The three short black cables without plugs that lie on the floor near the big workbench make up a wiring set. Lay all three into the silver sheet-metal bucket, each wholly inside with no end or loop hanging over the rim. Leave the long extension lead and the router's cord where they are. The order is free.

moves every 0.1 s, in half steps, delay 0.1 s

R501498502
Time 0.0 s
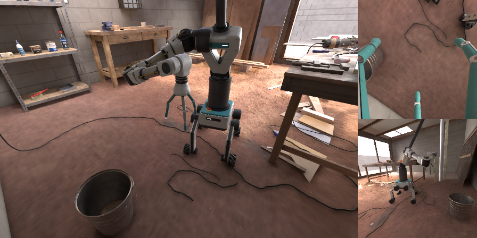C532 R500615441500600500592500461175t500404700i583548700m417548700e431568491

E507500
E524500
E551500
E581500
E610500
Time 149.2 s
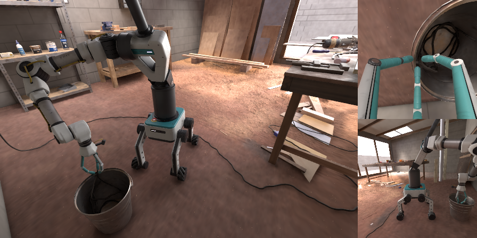C532 R375684415500600500514500401022t500482699i515509699m485509699e323549452

hold
Rt500502500i498498500m502498500
Rt500504500i496497500m504497500
R500498500t500504500
Rt500504500i495498500m505498500
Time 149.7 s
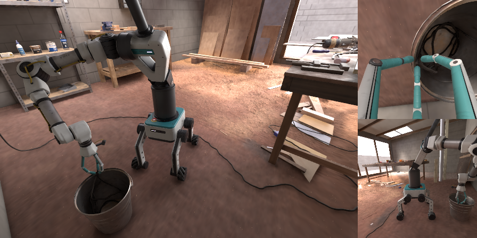C532 R375684415500600500514500401014t500486699i512507700m488506700e323549452

Rt500504500i495498500m505498500
Rt500504500i496498500m504498500
Rt500499500i496497500m504497500
Rt500499500i496497500m504497500
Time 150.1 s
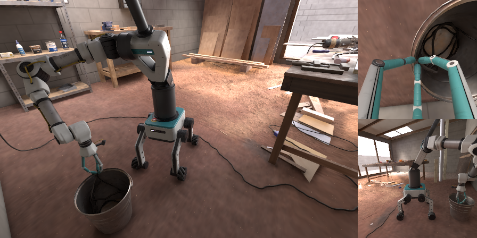C532 R375684415500600500514500401006t500488700i507504700m493504700e323549452

Ri495497500m505497500
Ri494498500m506497500
Ri494497499m507497499
Ri493497499m508497499
Rt500505498i491496496m510496496
Rt500512496i483492492m518492492
Rt500518493i475488487m525487487
Rt500516494i477489489m523489488
Rt500511497i484493493m516492493
hold
Ri483492493m517492493
Rm517492492
Rt500511496i482492492m518491492
Rt500512496i482491492
R502496499i481491492m519491491
R508496492t500513496m519490491
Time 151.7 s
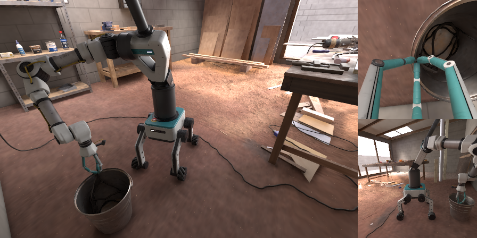C532 R375684415500600500514500401004t500488699i506502701m494502701e323549452

R515494479i480491491m520490491
R526494466t500514495i479490490m521490490
R530496452t500516494i477489489m523489489
R536506442498498501500t500519493i475489488m525488487
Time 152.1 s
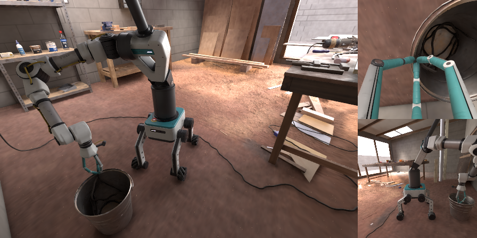C532 R378684411500600501514501401004t500487699i506500701m494501701e325550448

R537518440498496501500i474488488
R536538442498490499500
R531560448498488499500
R528586451497484497500
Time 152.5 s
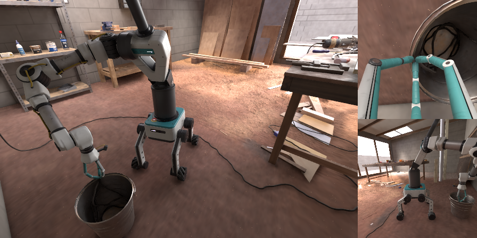C532 R382685403498600503518503402009t500481698i506495699m495496699e330552441

R528612451495482495500i475494489
R498504501499502498500 B500500500
hold
R499506498496502499500
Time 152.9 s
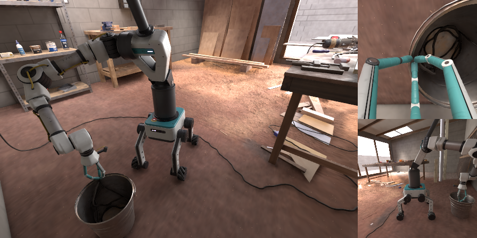C532 R382685404498600507520508402006t500484699i505497700m495498700e331553439

hold
hold
R501506496
R499504496
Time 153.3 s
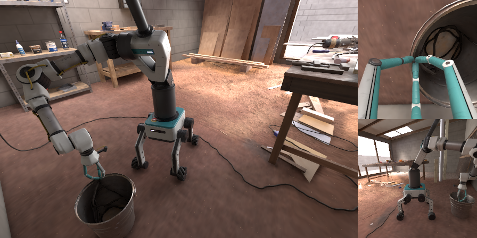C532 R382685404498600506520507402005t500484699i505498700m495498700e331553439

R499502498
hold
R499500498
R499498498
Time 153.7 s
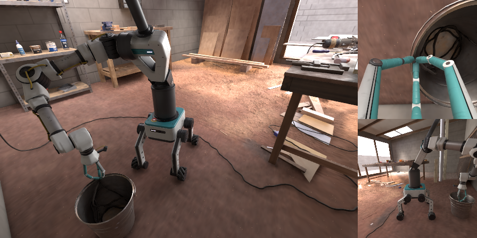C532 R382685404498600505520506402004t500485699i505499700m495499700e330552440

R500498500
R500496500
R500494500
R500488500493500498500
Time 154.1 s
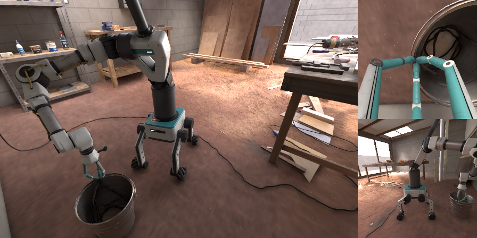C532 R382685404498600505519505402003t500486699i505500700m495500700e330552441

R501484502491500498500
R501480504491500496500t500519494
R500486506493500498500t500513496i481491492m517491492
R499490504t500508498i487494495m511493495
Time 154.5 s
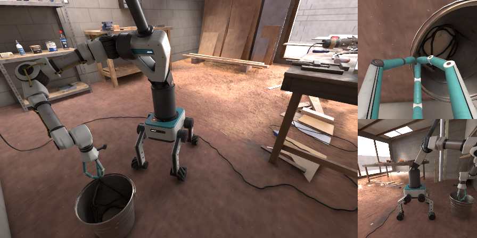C532 R382682404500600499520499402001t500488699i506501700m499502700e328550444

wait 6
R501500502
hold
hold
R501498502
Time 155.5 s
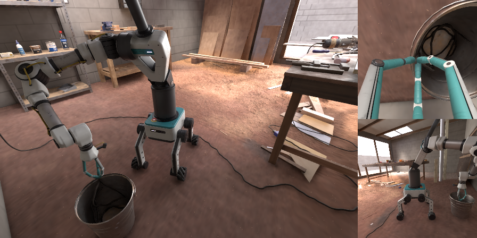C532 R382682404500600499520499402001t500488699i506501700m498503700e327550444

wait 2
R507496490
R515496479
R523498464
R529500456
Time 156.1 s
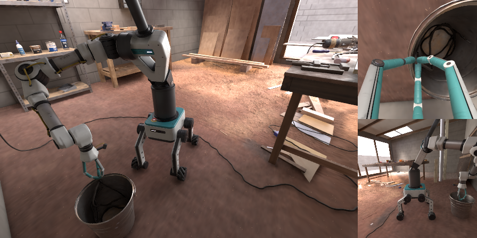C532 R384682400500600499520499402001t500488699i506501700m498503700e329550442

R533506447500498500500
R536514444
R533536447500494500500
R527558455500490500500
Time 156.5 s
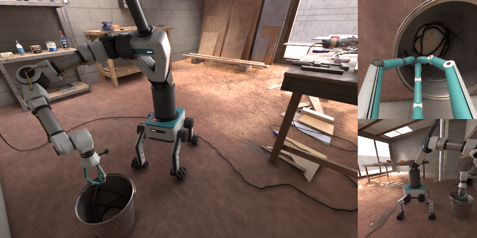C532 R389685392500600499521499402001t500488699i506501700m498503700e335554434

R519574465500488500500
R515582473498486501500e553558475
R512584478500486500500t500509497i485494494m511492495e554560478
R511586480500486500500i486495494m510493495
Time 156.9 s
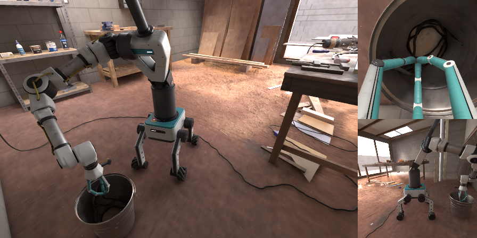C532 R392698386500600500529500404001t500488699i506501700m498503700e344563429

R508584483500488500500
R507580488498488501500
R506572490
R505566495498494501500i486494495
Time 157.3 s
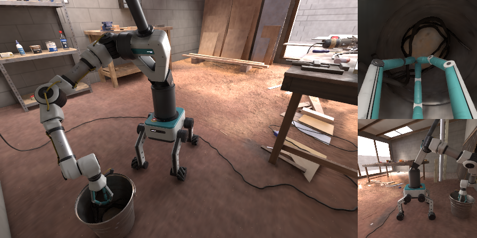C532 R393713384500600501535501406001t500488699i506501700m498503700e352574428

R505556496
R502544499
R502526499
R502512499
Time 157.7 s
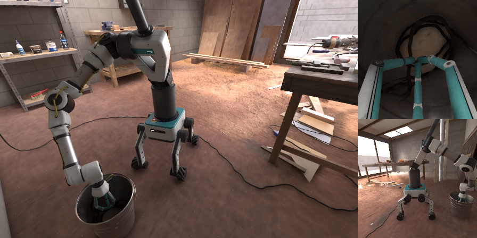C532 R393722383500600500536500407002t500488699i507501701m499503700e357580428

hold
hold
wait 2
Rt500505498i491497496m504496497
Rt500499500i501503498m494502499
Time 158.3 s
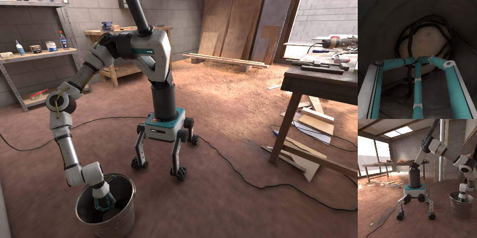C532 R394722383500600500536500407002t500488699i507501701m498503700e358581428

Rt500494501i508507499m487506500
Rt500493501i509508499m485505501
Rm488504501
Ri503502500m496501500
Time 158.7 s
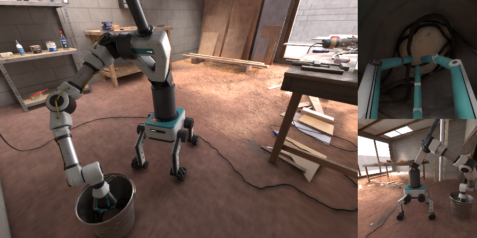C532 R394722383500600500536500407024t500482700i516510699m483509700e358581429

hold
R502494499m501500500
R507486494m501500500
R513472488
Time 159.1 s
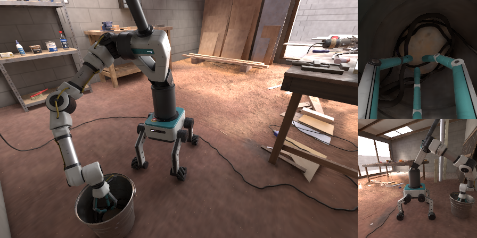C532 R394722383500600500536500407024t500481700i516509699m484509700e358580428

R518456484
R519440486
R514424490
R509408493
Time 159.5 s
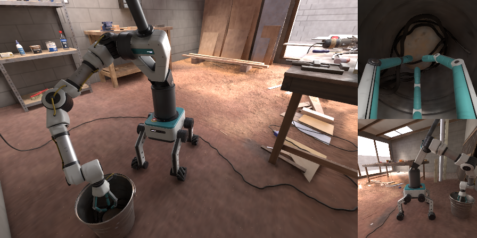C532 R397711380500600500537500407024t500481700i516509699m484509700e355575426

R507392496
R506382498502504499500t500499500i501501500m499501500e458424491
R506372500502510499500e457420496
R505368505502516499500t500498500i502501500m498501500
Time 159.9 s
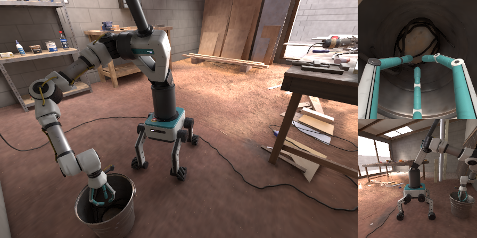C532 R398691379500600500533499406026t500480700i517510700m483510700e348561424

R504366507501524502500t500496500i504502500m496502500
R505366509501528502500t500498500i502501500m498501500
R505368509502530499500t500494500i505503500m495503500
R502372508502530499500t500498500i502501500m498501500
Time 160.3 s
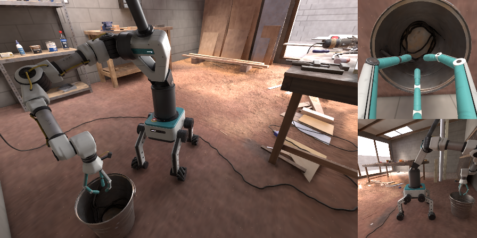C532 R398671380500600499520499402033t500477700i520512700m480511700e340548426

R502382508502526499500t500493500i506503500m494504500
R502394508502522501500t500498500i502501500m498501500e479444512
R504408507502516499500t500493500i506503500m494503500e484452509
R504422505502512499500i505503500m495503500
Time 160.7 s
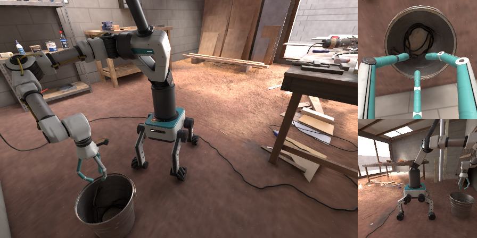C532 R398652382500600500506500400044t500471700i525514700m475514700e335537429

R501450504
R501474502501504502500
hold
hold
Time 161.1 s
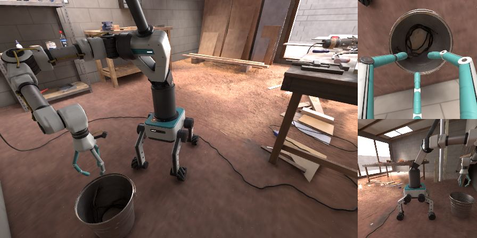C532 R398646382500600500502500400054t500467700i529517700m471517700e334534430

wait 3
R504498499
hold
hold
R502496501
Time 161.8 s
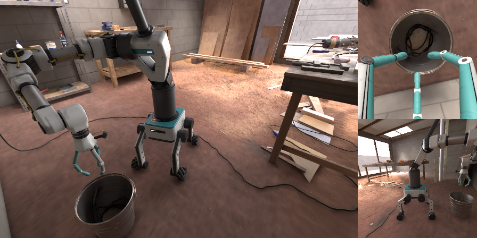C532 R399646382500600500502500400054t500467700i529517700m471517700e335534430

hold
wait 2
R492492523t500495500i504502500m496502500
R481488549t500489500i509505500m491505500
R470482577t500487500i511506500m489506500
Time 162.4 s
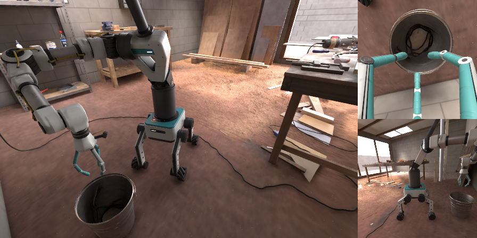C532 R398645384500600500502500400059t500464700i531518700m469518700e333533432

R464478591
R460476601
R459474605
R458476608e451484599
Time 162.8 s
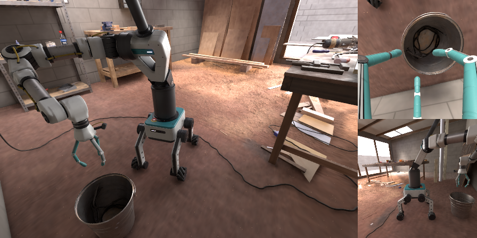C532 R392642399500600499502499400080t500453700i540523700m460523700e323530446

R458476608e455484604
R460476601e461486605
R466478593502500499500e467494603
R471480579e475496594
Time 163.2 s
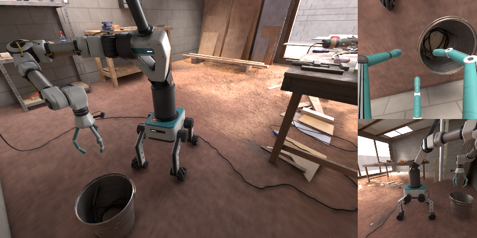C532 R384638417500600499502499400080t500453700i540523700m459523700e316528464

R477484565
R485488544
hold
hold
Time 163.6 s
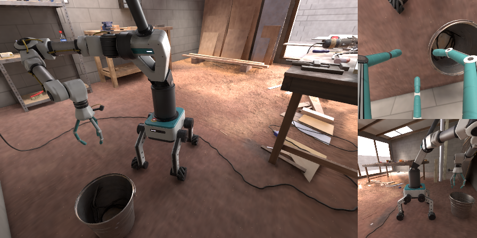C532 R380636428500600500502500400080t500453700i540523700m459523700e314527476

hold
hold
hold
hold
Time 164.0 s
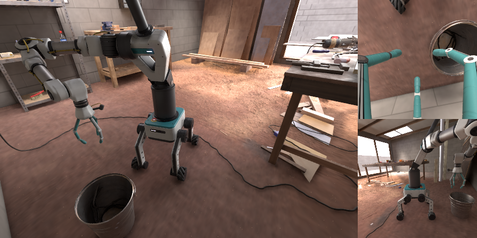C532 R380636428500600500502500400080t500453700i540523700m459523700e314527475

hold
hold
hold
hold
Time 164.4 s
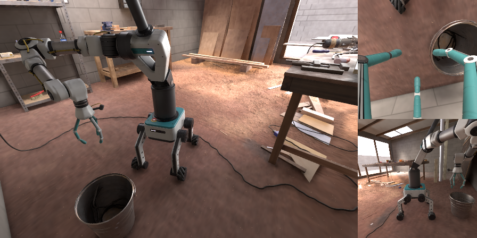C532 R380636428500600500502500400080t500453700i540523700m459523700e314527475

done
